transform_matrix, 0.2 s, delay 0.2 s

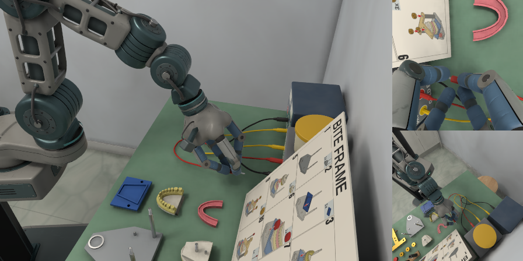R 616 -128 68, 45 -16 -88, -35 87 -34, 22, tips 0 -29 158, 13 0 159, 0 13 159, -18 0 157. Base. Camera 533 -683 607, 1 78 -62, 100 -3 -2
matrix: -0.822 -0.353 0.447 0.616 -0.461 0.873 -0.159 -0.128 -0.334 -0.337 -0.880 0.068; gripper: 0.022; thumb: 0.000 -0.029 0.158; index: 0.013 0.000 0.159; middle: 0.000 0.013 0.159; ring: -0.018 0.000 0.157
base: 0.000 0.000 0.000

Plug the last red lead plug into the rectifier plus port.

matrix: -0.811 -0.370 0.454 0.642 -0.478 0.866 -0.147 -0.069 -0.339 -0.336 -0.879 0.108; gripper: 0.007; index: 0.002 0.000 0.154; middle: 0.000 0.002 0.154
